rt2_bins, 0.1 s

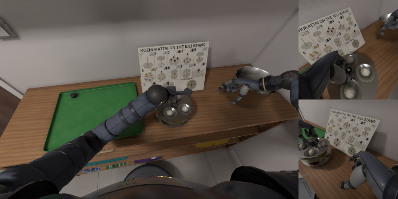R 463 -419 152, -19 46 -87, 92 39 0, 52, tips 15 1 124, 15 92 126, 6 44 74, -9 40 66, -21 39 60. L 452 -157 136, -9 -38 -92, -97 23 0, 9, tips 15 -30 124, 15 -63 125, 7 -45 63, -10 -43 56, -22 -42 51. Base. Head -3 55. Camera 122 -5 642, 57 -3 -82, -6 -100 0

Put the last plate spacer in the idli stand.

0 128 128 128 128 128 128 117 128 128 128 128 128 128 128 128 128 128 128 128 128 128 128 128 128 129 128 128 128 255 128 132 129 127 124 129 128 128 128 128 128 128 128 128 128 128 128 128 128 128
